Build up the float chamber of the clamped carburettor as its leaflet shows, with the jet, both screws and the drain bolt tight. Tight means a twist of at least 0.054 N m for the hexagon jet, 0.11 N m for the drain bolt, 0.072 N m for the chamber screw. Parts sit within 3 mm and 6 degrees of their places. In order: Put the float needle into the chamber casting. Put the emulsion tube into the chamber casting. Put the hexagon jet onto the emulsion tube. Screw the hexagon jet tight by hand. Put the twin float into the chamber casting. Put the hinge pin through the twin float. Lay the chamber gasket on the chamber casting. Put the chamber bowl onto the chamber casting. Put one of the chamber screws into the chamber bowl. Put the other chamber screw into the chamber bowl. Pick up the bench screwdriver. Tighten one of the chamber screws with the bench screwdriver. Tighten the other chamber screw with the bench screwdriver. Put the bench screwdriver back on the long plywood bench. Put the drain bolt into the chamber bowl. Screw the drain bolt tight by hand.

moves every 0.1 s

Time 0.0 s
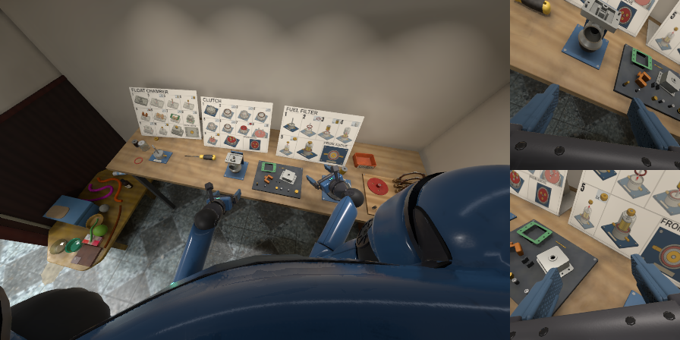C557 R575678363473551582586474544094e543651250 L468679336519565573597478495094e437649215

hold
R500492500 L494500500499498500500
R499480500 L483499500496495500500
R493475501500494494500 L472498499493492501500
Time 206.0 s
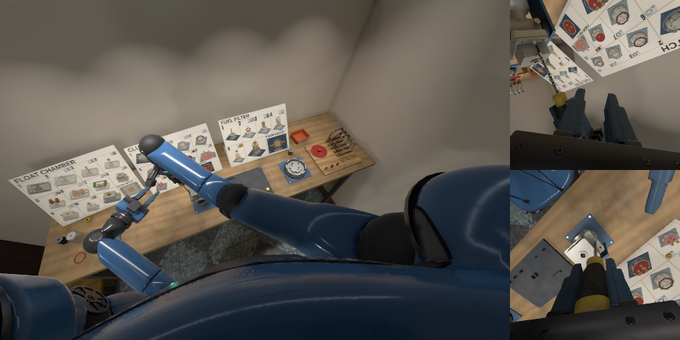C557 R418660340501600501400501506030e484611297 L393658330531528591428445542028e442651234

R501500500500448500500
R500499500500448500500
R500499500500449500500
R500499500500449500500
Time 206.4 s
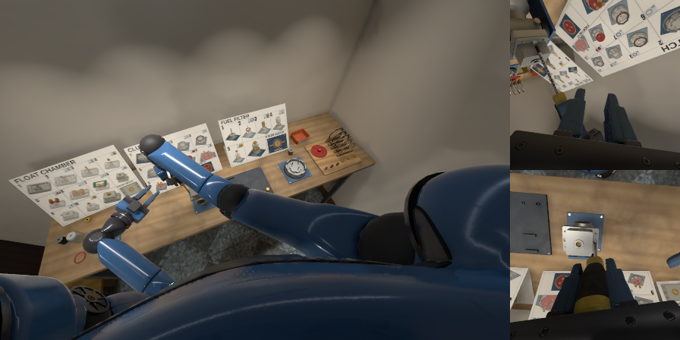C557 R417660340500600501425501434030e484611297 L393658330531528591428445542028e442651234

R500500500500448499500
R500500500500448499500
R500499499500449500500
R500499499500449501500
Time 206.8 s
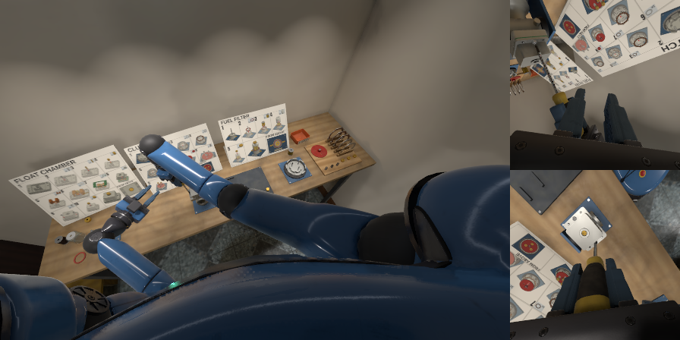C557 R417660340500600501494501400030e484611297 L393658330531528591428445542028e442651234

R500500500500448500500
R500500500500448500500
R500499500500449500500
R501499500500448500500
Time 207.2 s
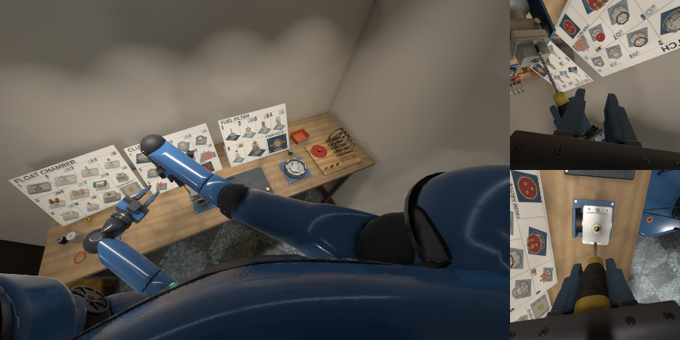C557 R417660340499600500566501425030e484611297 L393658330531528591428445542028e442651234

R500499500500448500500
R500500499500449500500
R500500499500449500500
R500500499500452500500
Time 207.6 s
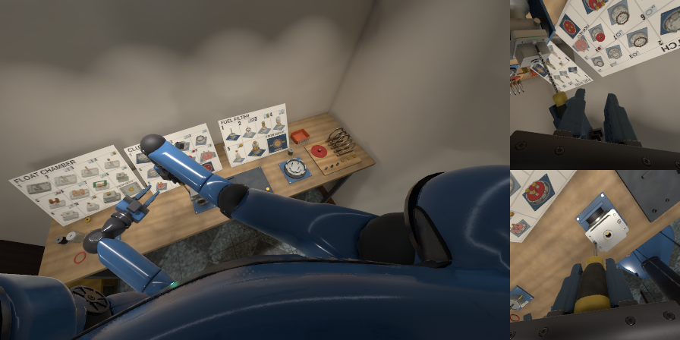C557 R417660340500600500600500494030e484611297 L393658330531528591428445542028e442651234

R500499500500470501500
R500499500500489501500
hold
hold
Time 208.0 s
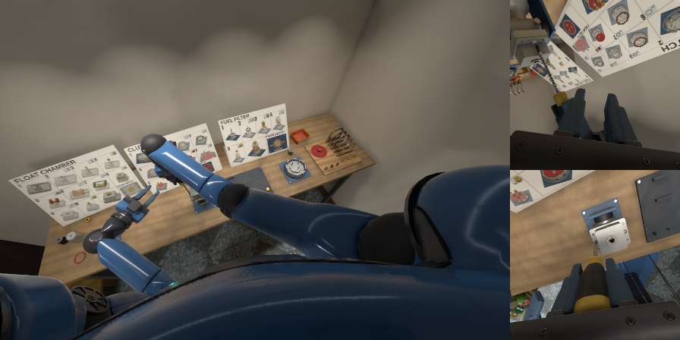C557 R417660340499600499598501521030e485611297 L393658330531528591428445542028e442651234

R501502500
R501504500
R500505500
R500504500500504500500
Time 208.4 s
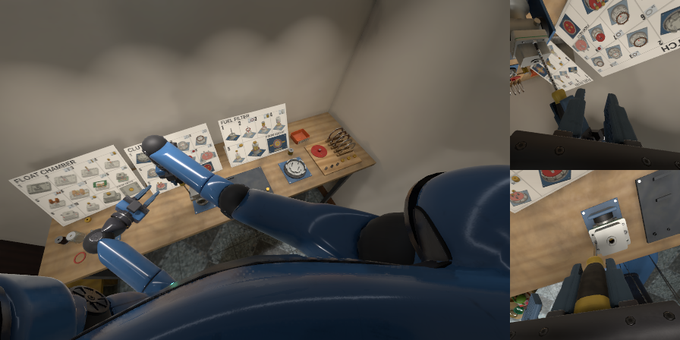C557 R418662340499600499598501521030e485611297 L393658330531528591428445542028e442651234

R500502499500522500500
R500502500500541500500
R500502500500550500500
R500502500500552500500
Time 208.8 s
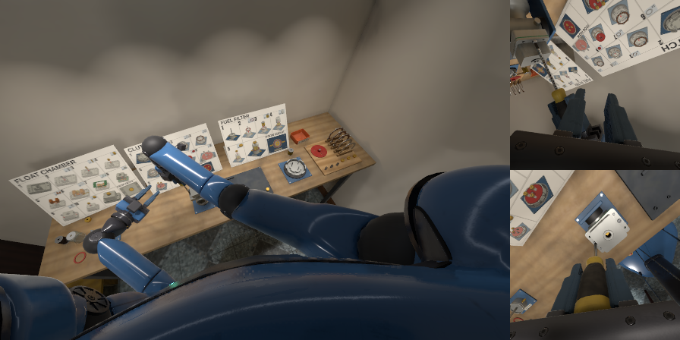C557 R417662340499600500596501470030e484611297 L393658330531528591428445542028e442651235

R500502500500552500500
R500502500500552500500
R500502500500553500500
R501502500500553500500
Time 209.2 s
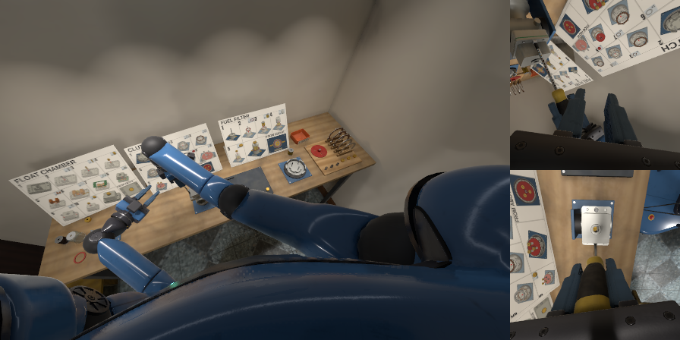C557 R417662340499600501546501411030e484611297 L393658330531528591428445542028e442651235

R501502500500552500500
R501502500500552500500
R500502500500552500500
R500502500500552500500
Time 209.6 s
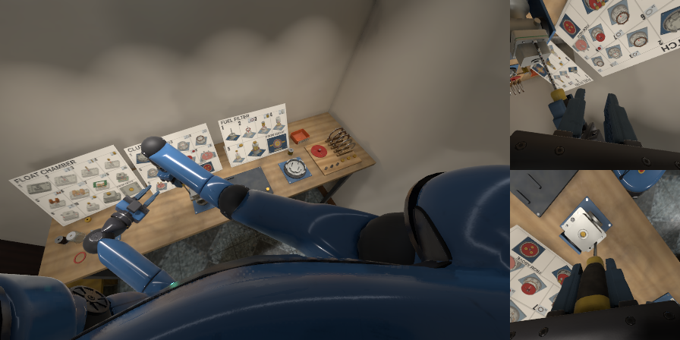C557 R417662340500600501470501404030e484611297 L393658330531528591428445542028e442651235

R501502500500552500500
R501502500500553500500
R501502500500553500500
R501502500500552500500
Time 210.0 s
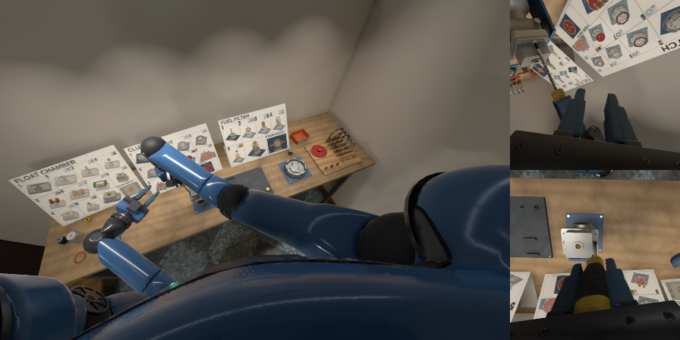C557 R417662340501600501411501454030e484611297 L393658330531528591428445542028e442651235

R501502500500552500500
R501502500500552500500
R500502500500552500500
R500502500500553500500
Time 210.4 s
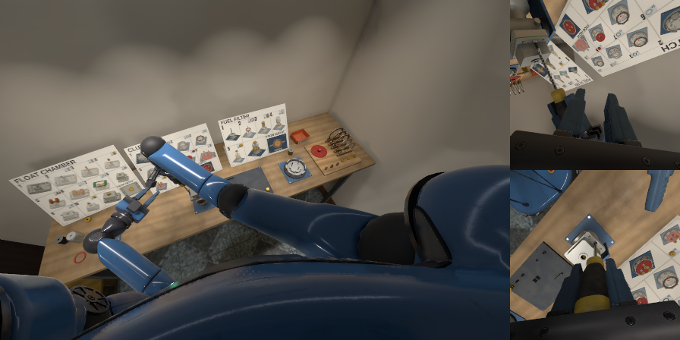C557 R417662340501600501402501520030e484610297 L393658330531528591428445542028e442651235

R501502500500552500500
R501502500500552500500
R501502500500552500500
R500501500500549500500
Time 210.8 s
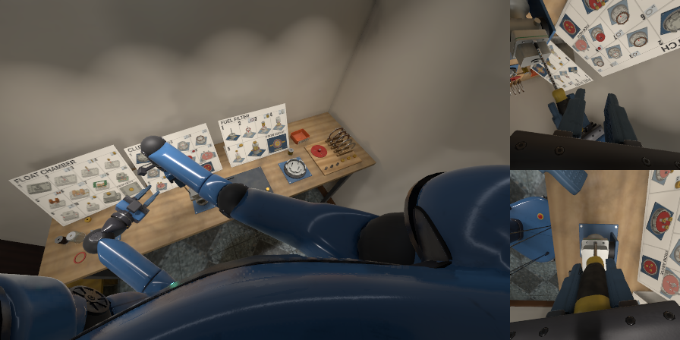C557 R417662340501600500445501584030e484610297 L393658330531528591428445542028e442651235

R500498500500531500500
R501494500500507500500
R501493500500480500500
R500497499500459500500
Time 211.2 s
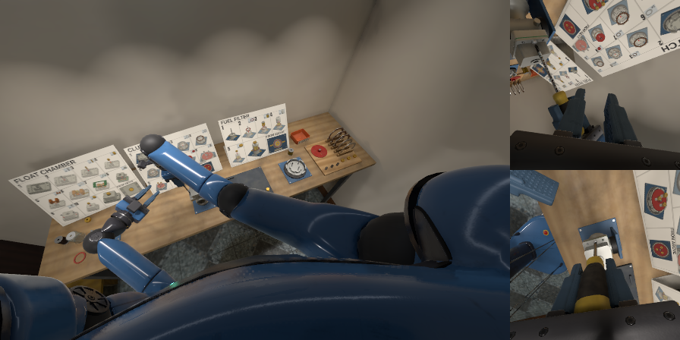C557 R418661340501600500465501594030e484610297 L393658330531528591428445542028e442651234

R500499499500450500500
R500499500500449500500
R500499500500449500500
R500499500500448500500
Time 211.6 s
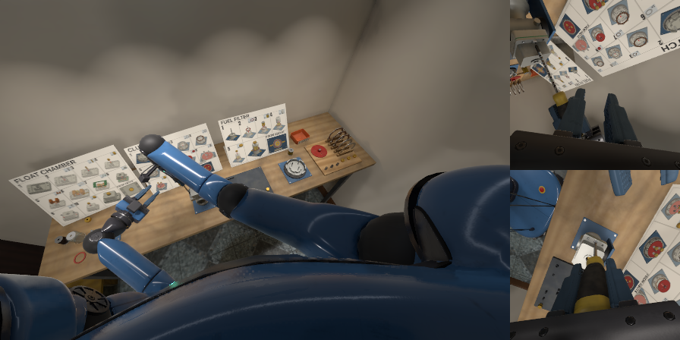C557 R418660340501600500415501552030e484610297 L393658330531528591428445542028e442651235

R500500500500448500500
R501500500500449500500
R501499500500449500500
R500499500500449499500
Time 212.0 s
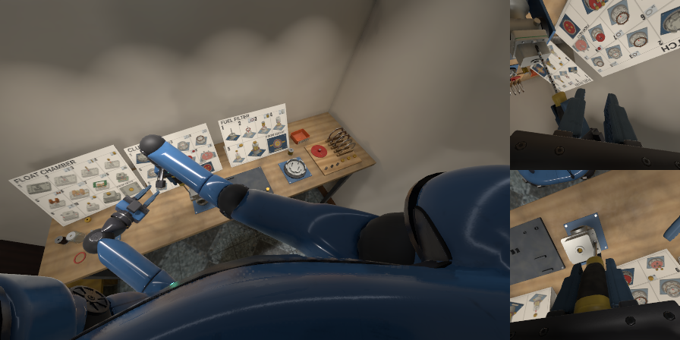C557 R418660340500600501406501467030e484611297 L393658330531528591428445542028e442651234

R500500500500448499500
R500500500500448500500
R500499500500449500500
R500499500500449500500
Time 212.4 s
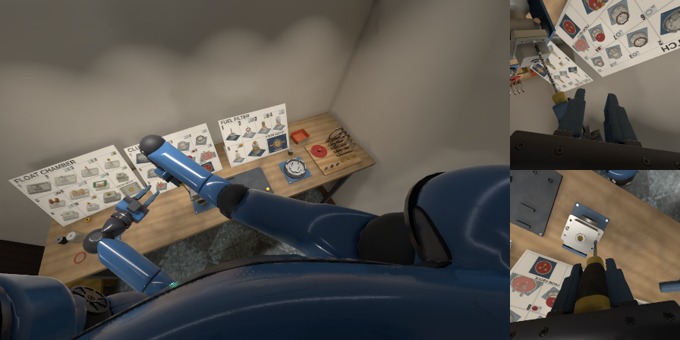C557 R418660340500600501456501410030e484611297 L393658330531528591428445542028e442651234

R500499499500448500500
R501500499500448500500
R500500500500448500500
R500499500500449500500
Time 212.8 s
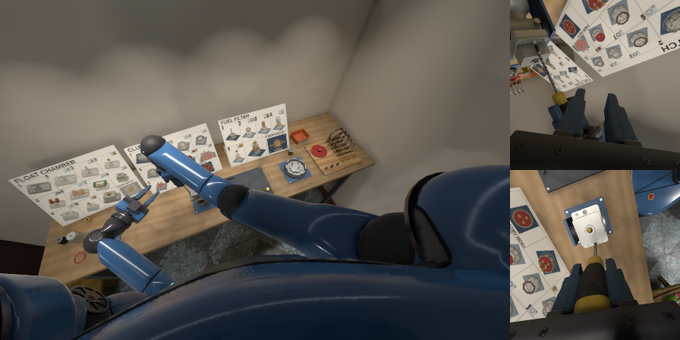C557 R418661340500600501524501403030e485611297 L393658330531528591428445542028e442651234

R500499500500449500500
R500500500500448500500
R500499500500448500500
R500499499500449500500
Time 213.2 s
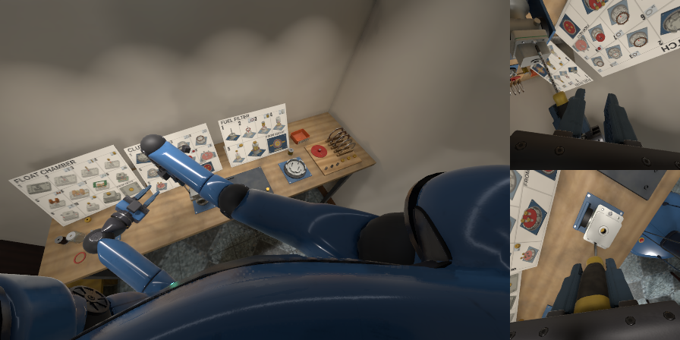C557 R417660340499600500590501457030e485611297 L393658330531528591428445542028e442651234

R500499499500449500500
R500500499500452500500
R501500500500470500500
R501499500500490500500
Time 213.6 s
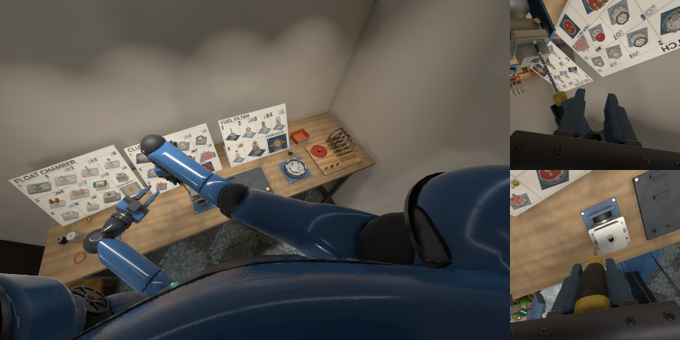C557 R417660340500600500598500519030e484611297 L393658330531528591428445542028e442651234

hold
hold
R500502500500500500500
R500505500
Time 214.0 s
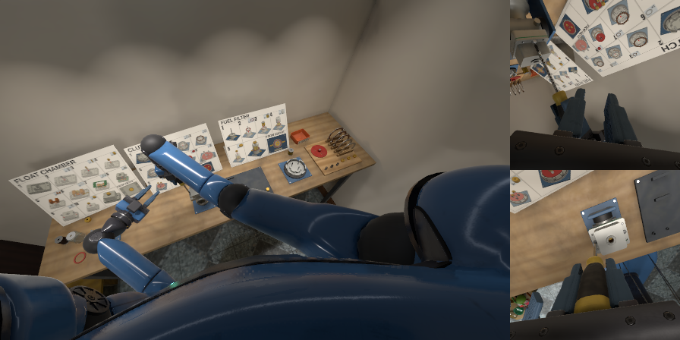C557 R417661340500600500598500521030e484611297 L393658330531528591428445542028e442651234

R500505500
R500504500500503500500
R500503499500521500500
R500502499500541500500
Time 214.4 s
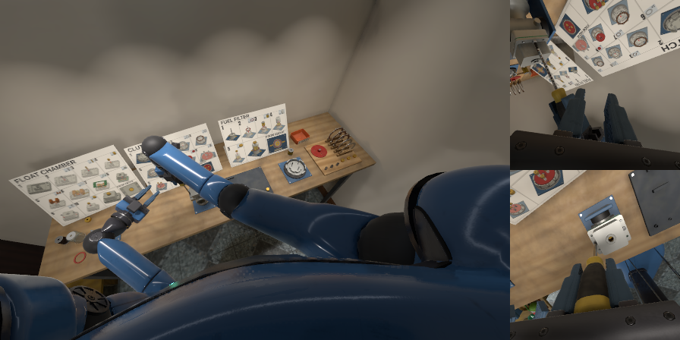C557 R417662340499600500600501499030e484611297 L393658330531528591428445542028e442651235

R500502500500550500500
R500502500500552500500
R501502500500553500500
R501502500500553500500
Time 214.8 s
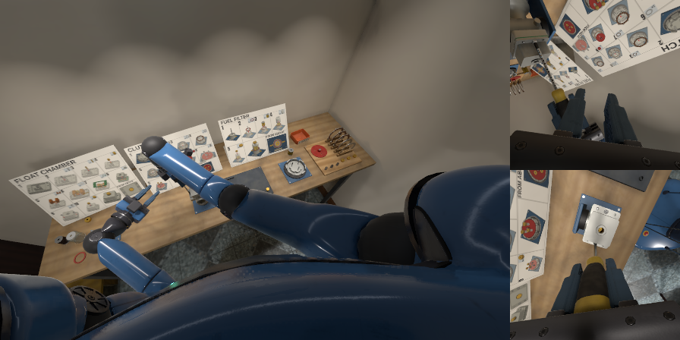C557 R417662340499600501570501429030e485611297 L393658330531528591428445542028e442651235

R501502500500552500500
R500502500500552500500
R500502500500553500500
R500502500500552500500
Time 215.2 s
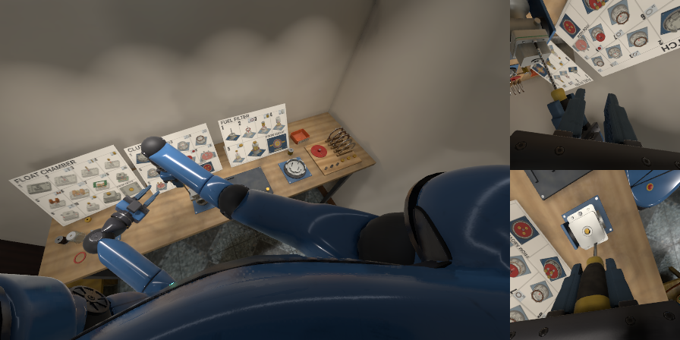C557 R417662340500600501499501400030e484611297 L393658330531528591428445542028e442651235

R500502500500552500500
R501502500500553500500
R501502500500553500500
R501502500500552500500
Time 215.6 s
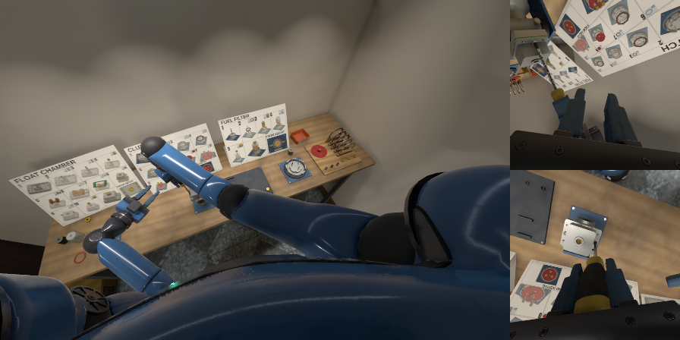C557 R417662340500600501429501430030e484611297 L393658330531528591428445542028e442651235

R501502500500552500500
R501502500500552500500
R500502500500552500500
R500502500500553500500
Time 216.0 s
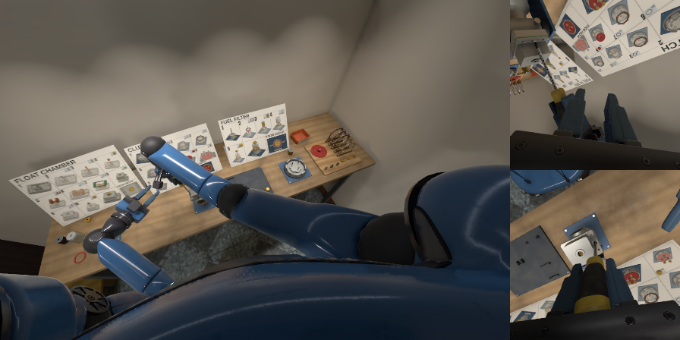C557 R417662340501600501400501500030e484611297 L393658330531528591428445542028e442651235

R500502500500553500500
R501502500500552500500
R501502500500552501500
R501502500500552500500
